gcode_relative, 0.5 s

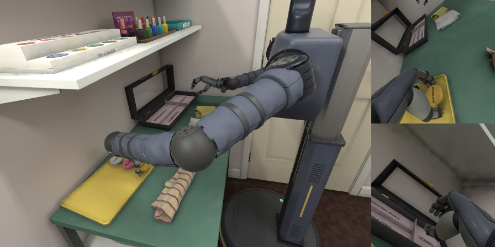R 504 -286 596, 76 1 -65, 65 1 76, 28, tips 15 25 124, 21 68 125, 4 68 125, -12 68 122, -27 71 109. L 546 304 480, 0 0 -100, -25 97 0, 52, tips 16 -13 124, 24 -81 126, 6 -80 125, -10 -40 66, -22 -39 60. Base. Camera 141 797 1021, 33 -80 -50, -94 -35 -6

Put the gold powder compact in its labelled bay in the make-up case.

T1 G91 G1 X0.0 Y0.0 Z0.0 A0.0 B0.0 C0.0 S27.8
T2 G91 G1 X0.0 Y0.0 Z0.0 A0.0 B0.0 C0.0 S33.6
T2 M100 (thumb) -0.1 -4.5 -0.4
T2 M100 (index) 0.1 3.1 -0.4
T2 M100 (middle) 0.0 2.7 -0.3
T2 M100 (ring) 0.0 -0.5 -1.0
